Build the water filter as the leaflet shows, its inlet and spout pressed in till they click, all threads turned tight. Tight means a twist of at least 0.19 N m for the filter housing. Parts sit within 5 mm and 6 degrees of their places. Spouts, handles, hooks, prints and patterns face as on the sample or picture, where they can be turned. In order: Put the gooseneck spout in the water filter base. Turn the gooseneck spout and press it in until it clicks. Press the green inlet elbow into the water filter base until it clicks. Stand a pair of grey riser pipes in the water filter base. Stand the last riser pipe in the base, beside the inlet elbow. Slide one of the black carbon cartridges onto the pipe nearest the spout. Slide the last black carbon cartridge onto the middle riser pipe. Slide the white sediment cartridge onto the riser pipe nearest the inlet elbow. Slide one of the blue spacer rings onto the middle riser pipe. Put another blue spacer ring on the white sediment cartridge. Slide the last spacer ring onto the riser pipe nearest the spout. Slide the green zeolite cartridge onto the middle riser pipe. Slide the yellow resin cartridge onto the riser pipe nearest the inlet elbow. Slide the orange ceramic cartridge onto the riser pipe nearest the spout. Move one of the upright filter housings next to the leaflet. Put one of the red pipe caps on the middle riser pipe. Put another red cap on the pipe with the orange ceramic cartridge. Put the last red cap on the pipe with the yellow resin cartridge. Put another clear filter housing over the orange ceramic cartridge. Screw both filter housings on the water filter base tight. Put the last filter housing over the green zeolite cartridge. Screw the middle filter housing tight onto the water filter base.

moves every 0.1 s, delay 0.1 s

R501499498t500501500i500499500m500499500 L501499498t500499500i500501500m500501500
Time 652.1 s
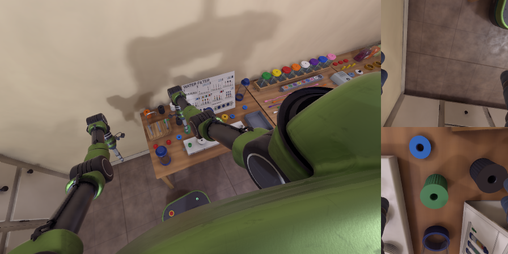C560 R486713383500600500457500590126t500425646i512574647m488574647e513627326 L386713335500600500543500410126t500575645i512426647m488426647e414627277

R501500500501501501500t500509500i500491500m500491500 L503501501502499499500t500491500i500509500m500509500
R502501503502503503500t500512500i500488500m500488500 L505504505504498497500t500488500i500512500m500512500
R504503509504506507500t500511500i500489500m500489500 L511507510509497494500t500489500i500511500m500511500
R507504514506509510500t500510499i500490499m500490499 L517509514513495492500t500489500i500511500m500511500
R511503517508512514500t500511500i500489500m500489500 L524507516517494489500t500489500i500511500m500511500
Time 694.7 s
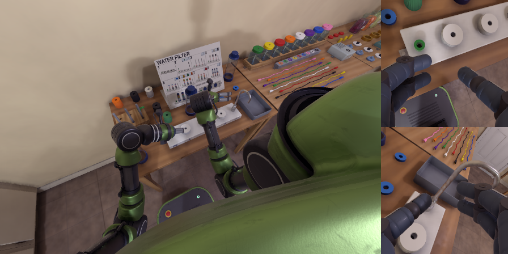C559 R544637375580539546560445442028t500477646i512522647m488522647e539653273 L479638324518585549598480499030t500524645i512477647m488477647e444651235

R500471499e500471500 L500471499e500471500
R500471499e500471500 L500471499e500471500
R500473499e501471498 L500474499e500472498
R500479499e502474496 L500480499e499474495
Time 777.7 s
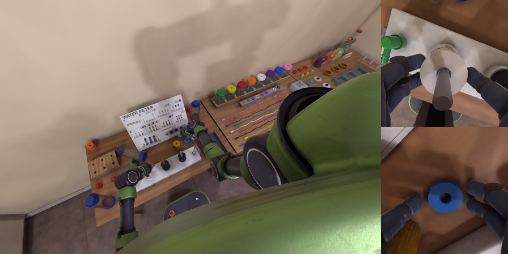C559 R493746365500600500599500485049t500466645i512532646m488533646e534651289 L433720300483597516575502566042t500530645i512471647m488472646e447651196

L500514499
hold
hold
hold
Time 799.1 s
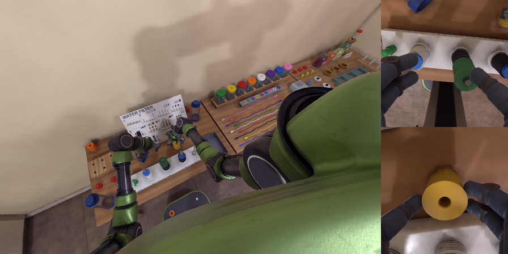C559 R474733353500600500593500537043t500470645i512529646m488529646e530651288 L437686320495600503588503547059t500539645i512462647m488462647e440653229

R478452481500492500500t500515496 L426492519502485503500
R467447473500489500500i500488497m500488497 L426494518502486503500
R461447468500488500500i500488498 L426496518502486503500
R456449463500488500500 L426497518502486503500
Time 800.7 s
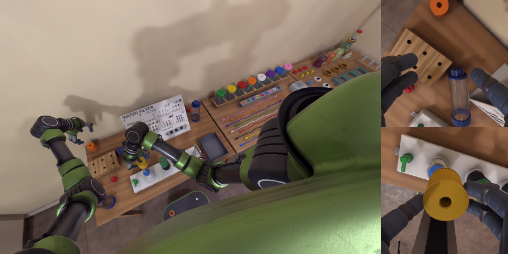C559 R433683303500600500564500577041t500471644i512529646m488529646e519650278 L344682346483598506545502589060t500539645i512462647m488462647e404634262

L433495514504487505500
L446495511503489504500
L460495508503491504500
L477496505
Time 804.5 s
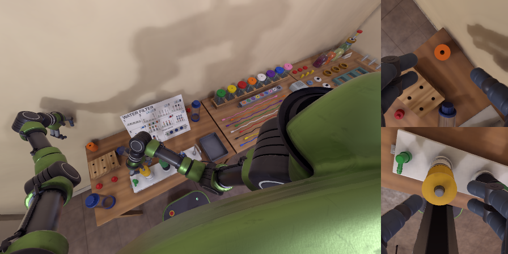C559 R435691304499600502570499572056t500463645i512537647m488536647e524651277 L322680353477597508531500595060t500539645i512462647m488462647e391619270

R531458549499524499500t500498501
R534464555499525499500t500499501
R536469557500524498500
R537472558500524498500
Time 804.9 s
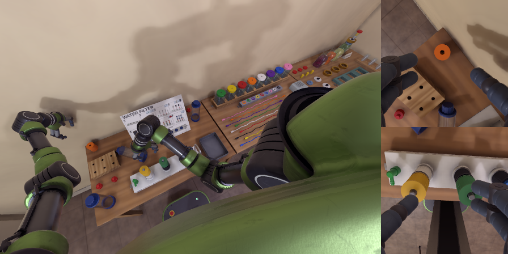C559 R445679320500600500586500551060t500461646i512538647m488538647e525651280 L322680353477597508531500595060t500539645i512462647m488462647e391619270

R537474559500523498500
R538476560500523499500
R538477560500523499500
R539478560500523499500
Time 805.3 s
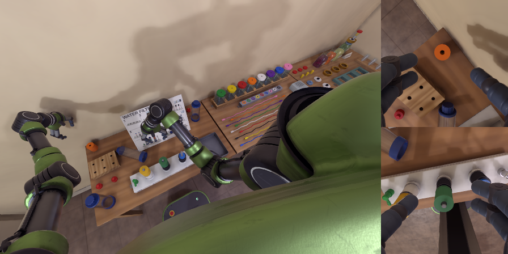C559 R457671338502600499596499528060t500461646i512538647m488538647e526651285 L322680352477597508531500595060t500539645i512462647m488462647e391619270

R539478560501523499500
R539478560501523499500
R540479559501523499500
R540479559501523500500
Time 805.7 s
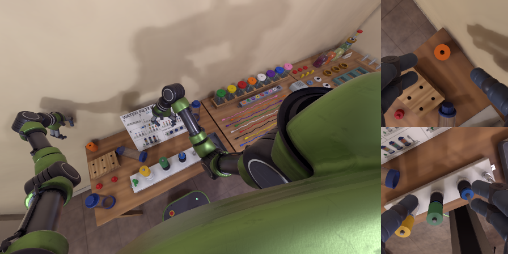C559 R469665357502600498600498503060t500461646i512538647m488538647e526649293 L322680352477597508531500595060t500539645i512462647m488462647e391619270

R540479559501523500500
R540478559501523500500
R540478559501523500500
R540478559501522500500
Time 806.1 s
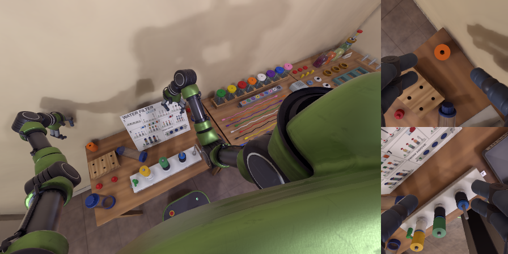C559 R481658376501600498598498478060t500461646i512538647m488538647e527645303 L322680352477597508531500595060t500539645i512462647m488462647e391619270

R541479558501522500500
R541478558501522500500
R541478558502523500500
R541478558502523500500
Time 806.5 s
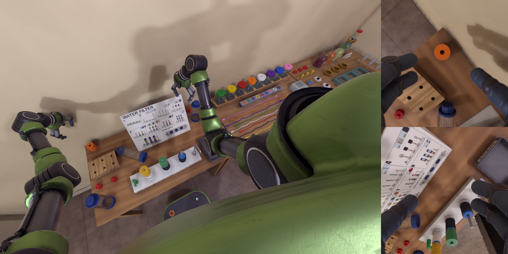C559 R494652394501600498590499456060t500461646i512538647m488538647e529639315 L322680352477597508531500595060t500539645i512462647m488462647e391619270

R540479555502522500500
R537480552502520501500
R531483542501516501500
R523487531501512500500
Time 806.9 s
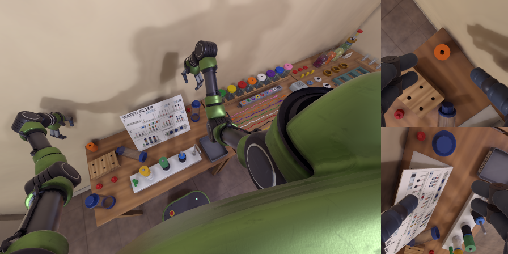C560 R505646411500600499577500437060t500461646i512538647m488538647e532632325 L322680352477597508531500595060t500539645i512462647m488462647e391619269

R514492518501508500500
hold
hold
hold
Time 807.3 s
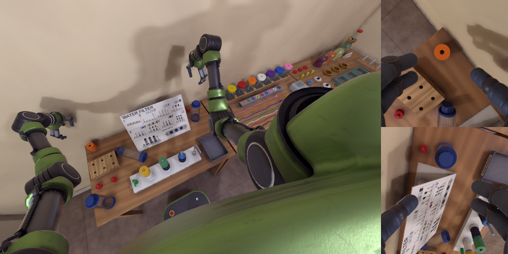C560 R509644415500600500573500431060t500461646i512538647m488538647e533630328 L322680352477597508531500595060t500539645i512462647m488462647e391620269

hold
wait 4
R500501498 L502500498
R500505498e499504501 L502504498e499502502
R500511498e499511501 L502511499e499509502
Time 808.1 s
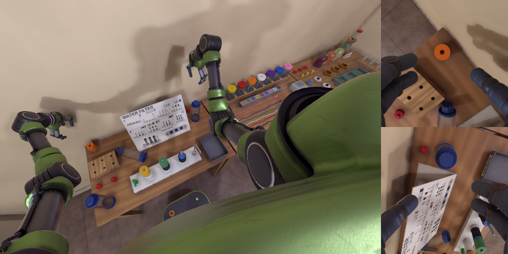C560 R509644415500600500573500431060t500461646i512538647m488538647e533630328 L322680352477597508531500595060t500539645i512462647m488462647e391620269

R501519498e499518502 L501518499e498516503
R501526499e499524501 L501525499e498521503
R501532499e500528500 L500531499e497523503
R501533499e500529500 L501533499e498525503
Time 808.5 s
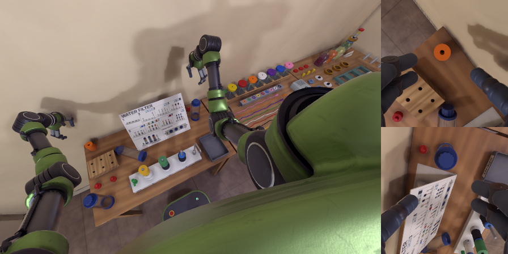C559 R509645415500600500573500431060t500461646i512538647m488538647e533632328 L323681352477597508531500595060t500539645i512462647m488462647e391621270

R501531499e500529501 L501531499e498525502
R501529499e499528501 L501529498e498526502
R501528499e499527502 L501528498e498526502
R501528499e499528502 L501528498e498526502
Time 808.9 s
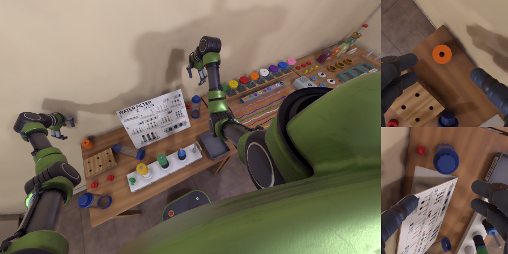C560 R509646415500600500573500431060t500461646i512538647m488538647e533632327 L322682352477597508531500595060t500539645i512462647m488462647e391621270

R500528499e499528502 L501529499e498526502
R500529499e499528502 L501529499e498526502
R500528499e499528502 L501528499e498526502
R501529499e499528501 L501528499e498526502
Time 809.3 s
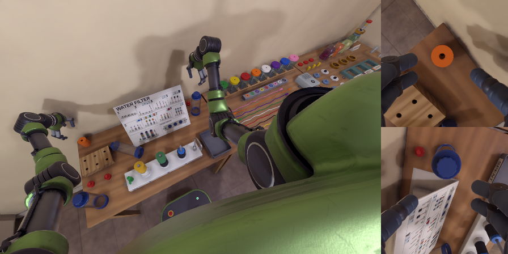C560 R509646415500600500573500431060t500461646i512538647m488538647e533632327 L322682352477597508531500595060t500539645i512462647m488462647e391620270

R501528498e499528501 L501527499e499526502
R501528498e499528501 L501527498e499526502
R501528499e499527502 L501527498e498526502
R501528499e499527502 L501527498e498526502
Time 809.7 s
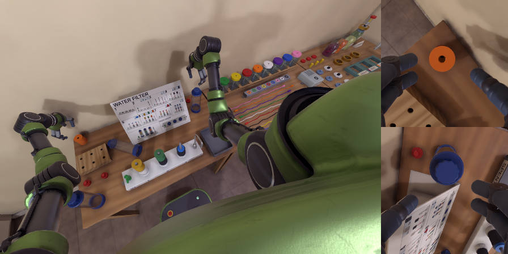C560 R509646415500600500573500431060t500461646i512538647m488538647e533632327 L322682352477597508531500595060t500539645i512462647m488462647e391620270

R501526499e499527502 L501526499e499526502
R501522499e499526504 L501522499e499527502
R500516499e499519504 L501516499e499520502
hold
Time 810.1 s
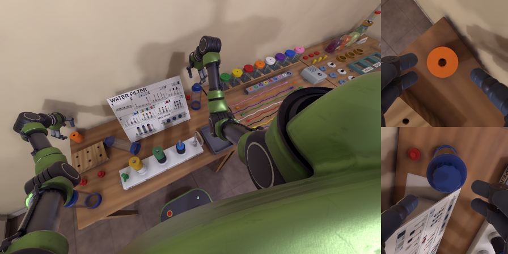C560 R509645415500600500573500431060t500461646i512538647m488538647e533631328 L322681352477597508531500595060t500539645i512462647m488462647e391620270

hold
hold
hold
R505510500 L501507499
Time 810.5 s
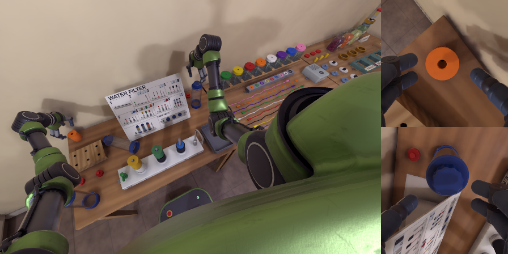C560 R509644415500600500573500431060t500461646i512538647m488538647e533630328 L322680352477597508531500595060t500539645i512462647m488462647e391620270

R508519502t500505499i500496499m500496499 L500514499
R508526502t500503500i500497500m500497500 L500522498
R505526501t500505500i500496500m500496500 L501526498500501500500
R502519500t500501500i500500501m500500501 L501525498
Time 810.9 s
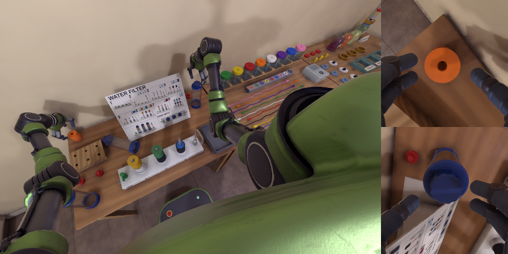C560 R510649416500600500573500431055t500464645i512536646m488535646e534632326 L322685352477597508531500595060t500539645i512462647m488462647e390618270

R501511499i500499500m500500501 L501521498
Rt500499500m500501500 L500513498
L501507498
Rm500500499
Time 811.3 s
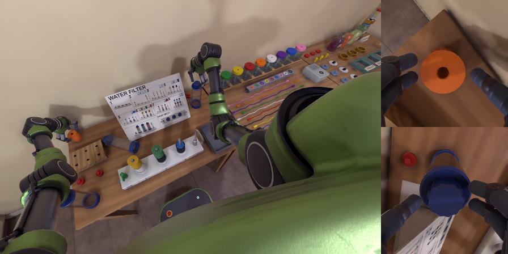C560 R511653416500600500573500431054t500464645i512535647m488535647e534633325 L322691352477597508532500595060t500539645i512462647m488462647e389616271

hold
hold
Rt500504500i500496500m500496500 Lt500496501i500504500m500504500
R500500499t500505500i500495500m500495500 L501499499501499500500t500495501i500505500m500505500
Rt500505500i500495500 Lt500495500i500505500m500505500
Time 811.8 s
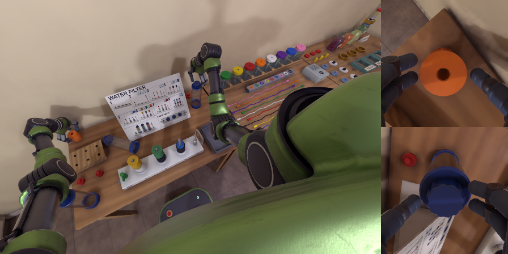C560 R511653416500600500573500431051t500466645i512533647m488534646e534633325 L322692352477597508532500595057t500537646i512463647m488463647e389616271

Rt500505500i500495500m500495500 Lt500495500i500505500m500505500
Rt500505500i500495500m500495500 L501499498500500500500t500494500i500505500m500505500
Rt500505500i500495500 Lt500495500i500505500m500505500
Rt500505500i500495500m500496500 Lt500495500i500506500m500506500
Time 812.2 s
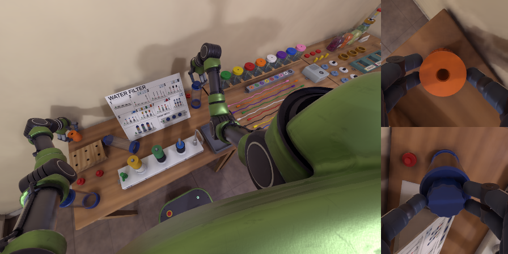C560 R511654416500600500573500431039t500472646i512528647m488528646e534633325 L322692352477597508531499595045t500531646i512469647m488469647e389616271

R500498498t500504499i500497499m500498499 L502497499t500496499i500503499m500503499
R501491497t500512496i500491497m500491498 L503488499t500487496i500509497m500510497
R502483492500499500500t500520493i500485496m500485496 L507476498500501499500t500478493i500515496m500516496
R506479478500497500500t500522491i500482494m500483495 L517460496500502499500t500476491i500518495m500518495
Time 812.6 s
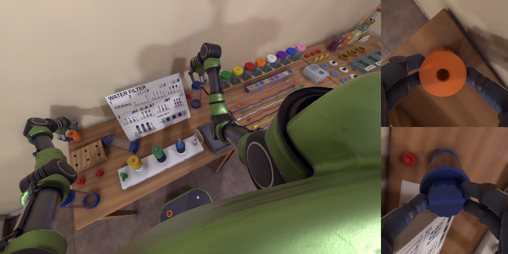C560 R511652415500600500573500431036t500474645i512527646m488527646e534633325 L323690352477597508532500595042t500529645i512470646m488470647e390618270

R510480461500496500500i500481495m500482495 L530449493500503499500t500477492m500519495
R511488448500495500500 L544447491498504499500i500519495
R509496443500495500500t500520493 L554450490497504498500
R505504450500495500500i500481494 L562456491497505498500
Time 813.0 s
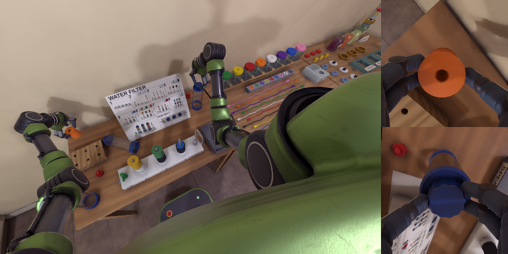C560 R513647402500600501576500435035t500475644i512527647m488527646e536638318 L334674350479597508536500593041t500528645i512470646m488470647e398628266

R501510462499496500500 L566461492497504499500
R499509477499497500500 L569466493497505499500
L570469492497504500500
L572472491498505499500
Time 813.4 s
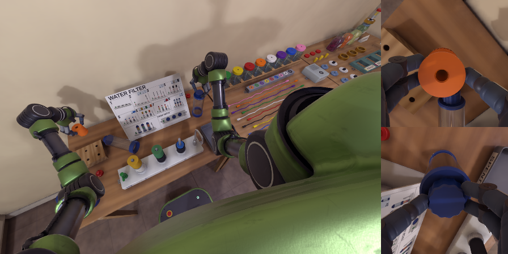C559 R513650393500600500578500438035t500475644i512527647m488527646e536643311 L354663348480598506540503592041t500528645i512470646m488470647e408636263

R500499498 L573473490498505500500
L573475490499505500500
L573476490499505500500
L573477490499505500500
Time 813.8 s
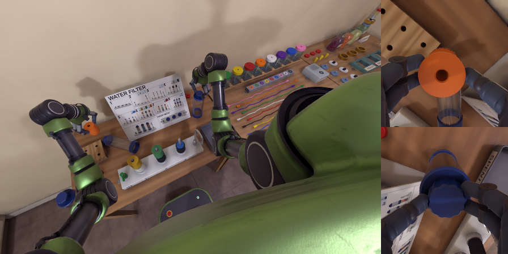C559 R513650393500600500578500438035t500475644i512527647m488527646e536643311 L376655344479598506545504589041t500528645i512470646m488470647e418641259

L574477490499505499500
L573477489500505499500
L573477489500505499500
L573478488500505500500
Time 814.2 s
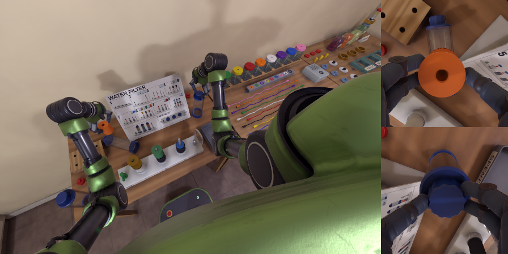C560 R513650393500600500578500438035t500475644i512527647m488527646e536643311 L399648341480598507549504587041t500528645i512470646m488470647e427644257

L573479488500505500500
L573479488501505500500
L573479488501505499500
L573480487501505499500
